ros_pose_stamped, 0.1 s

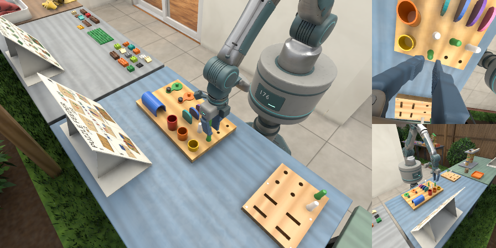R 548 0 114, -5 1 -100, -100 -1 5, 23. Base. Camera 948 294 729, -42 -47 -78, -76 65 1
pose: {position: {x: 0.5484, y: -0.0004, z: 0.1137}, orientation: {x: 0.709, y: -0.705, z: -0.020, w: 0.013}}
gripper: {position: 0.0230}
base: {forward: 0.0000, left: 0.0000, turn_left: 0.000}

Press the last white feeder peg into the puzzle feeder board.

pose: {position: {x: 0.5418, y: 0.0402, z: 0.1299}, orientation: {x: 0.710, y: -0.704, z: -0.021, w: 0.014}}
gripper: {position: 0.0260}
base: {forward: -0.0002, left: 0.0000, turn_left: 0.000}
